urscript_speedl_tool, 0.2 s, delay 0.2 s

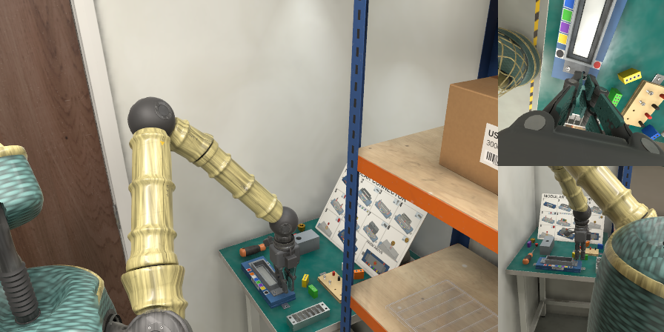R 63 940 1113, 1 100 0, 90 -1 43, 8. Camera 1009, -2 43 90, 100 6 0

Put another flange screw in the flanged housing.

speedl(in_tool([0.001, 0.001, 0.002, 0.00, 0.00, 0.00]), a=5)
rq_move(255)
